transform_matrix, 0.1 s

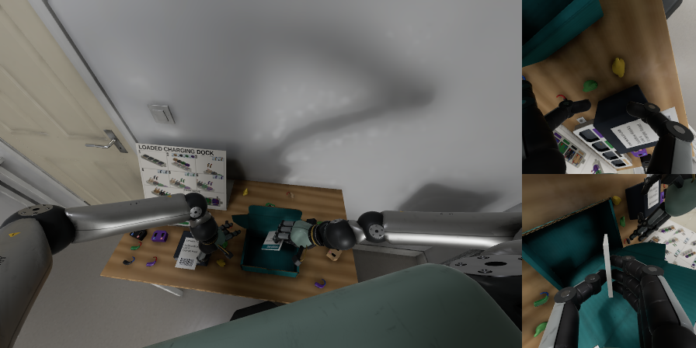R 363 -153 987, 40 49 -77, 48 60 64, 0, tips 0 -9 143, 23 9 145, 0 9 146, -23 9 146. L 416 91 884, 7 2 -100, -58 82 -3, 47, tips 0 33 129, 23 -103 129, 0 -32 130, -23 -103 129. Base. Head -14 50. Camera 128 -20 1648, 62 -15 -77, -24 -97 0
right matrix: -0.779 0.480 0.404 0.363 0.627 0.605 0.491 -0.153 -0.009 0.636 -0.772 0.987; gripper: 0.000; thumb: 0.000 -0.009 0.143; index: 0.023 0.009 0.145; middle: 0.000 0.009 0.146; ring: -0.023 0.009 0.146
left matrix: -0.814 -0.576 0.074 0.416 -0.576 0.817 0.021 0.091 -0.073 -0.025 -0.997 0.884; gripper: 0.047; thumb: 0.000 0.033 0.129; index: 0.023 -0.103 0.129; middle: 0.000 -0.032 0.130; ring: -0.023 -0.103 0.129
base: 0.000 0.000 0.000
head: -0.240 0.879

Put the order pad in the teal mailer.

right matrix: -0.808 0.464 0.362 0.383 0.589 0.634 0.501 -0.116 0.003 0.618 -0.786 0.988; thumb: 0.000 0.004 0.137; index: 0.023 -0.003 0.139; middle: 0.000 -0.002 0.140; ring: -0.023 -0.004 0.140
left matrix: -0.814 -0.576 0.076 0.420 -0.576 0.817 0.020 0.083 -0.074 -0.028 -0.997 0.872; gripper: 0.048; middle: 0.000 -0.032 0.131
